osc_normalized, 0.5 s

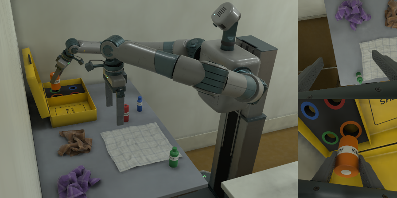R 804 -612 154, 43 -27 -86, 54 84 0, 53. L 678 211 385, 0 0 -100, 0 -100 0, 128. Base. Camera 973 1223 1045, -34 -80 -49, -93 37 4

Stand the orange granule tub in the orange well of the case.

[0.005, 0.020, -0.258, 0.000, 0.000, 0.000, 0.25, 0.000, 0.000, 0.000, 0.000, 0.000, 0.000, -1.00, 0.000, 0.000, 0.000]
